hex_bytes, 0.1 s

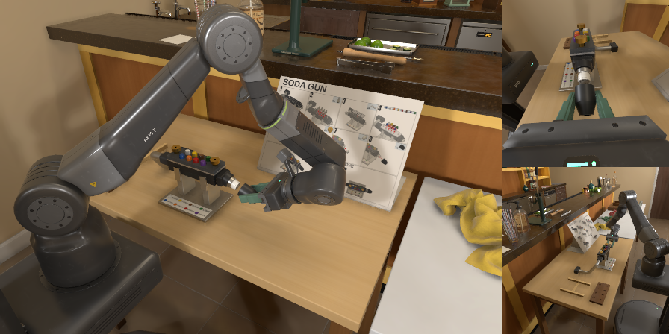R -15 563 755, -77 43 47, 52 0 86, 37. Base. Camera 1416, -1 54 84, 100 2 0

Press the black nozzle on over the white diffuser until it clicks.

805803805800800800FEF800800800
